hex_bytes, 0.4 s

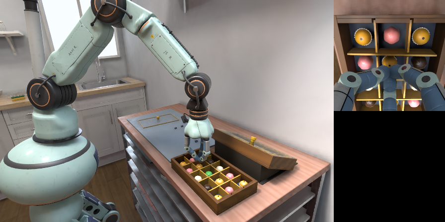R 84 366 552, -1 100 0, 100 1 -4, 0, tips 0 -7 146, 7 4 147, -6 4 147. Base. Camera 425, -2 32 95, 100 8 0

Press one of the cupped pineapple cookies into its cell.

8038018CC800800800FFF800800800800800800800800800800800800
